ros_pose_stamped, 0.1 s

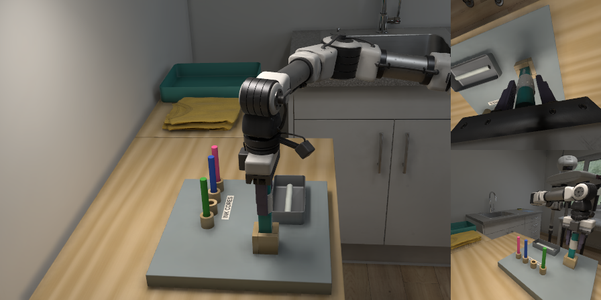R 631 454 142, 0 0 -100, -19 98 0, 41. Base. Camera 282 1298 727, 40 -79 -45, -90 -42 -6
pose: {position: {x: 0.6306, y: 0.4541, z: 0.1416}, orientation: {x: -0.096, y: 0.995, z: -0.002, w: 0.000}}
gripper: {position: 0.0412}
base: {forward: 0.0000, left: 0.0000, turn_left: 0.000}

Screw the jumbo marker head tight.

pose: {position: {x: 0.6308, y: 0.4540, z: 0.1416}, orientation: {x: -0.104, y: 0.995, z: -0.002, w: 0.001}}
base: {forward: -0.0001, left: -0.0001, turn_left: 0.000}
